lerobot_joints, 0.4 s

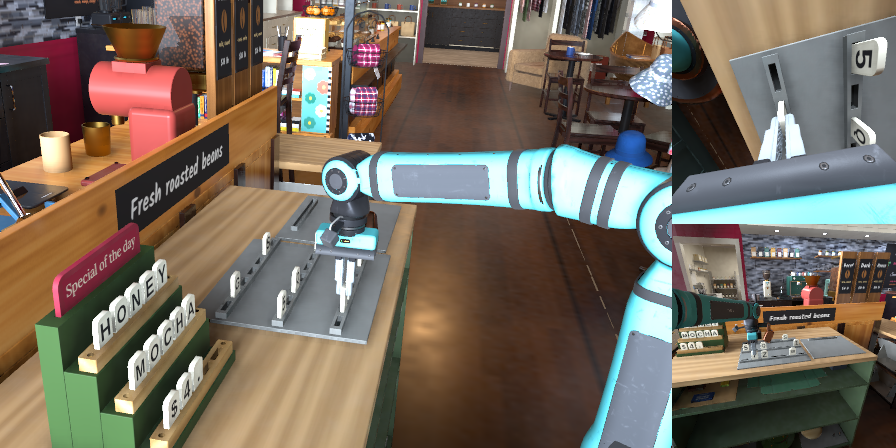R joints 2 -7 109 0 78 64, 577 -20 64, 0 0 -100, 91 41 0, 7. Base. Camera -20 912 624, 52 -77 -36, -82 -57 5
{"j1.pos": 2.3, "j2.pos": -7.4, "j3.pos": 109.0, "j4.pos": 0.0, "j5.pos": 78.4, "j6.pos": 63.6, "grip.pos": 6, "forward.pos": 0.0, "left.pos": 0.0, "turn_left.pos": 0.0}

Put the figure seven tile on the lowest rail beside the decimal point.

{"j1.pos": -3.3, "j2.pos": -7.2, "j3.pos": 105.1, "j4.pos": -0.5, "j5.pos": 81.9, "j6.pos": 69.3, "grip.pos": 0, "forward.pos": 0.0, "left.pos": 0.0, "turn_left.pos": 0.0}
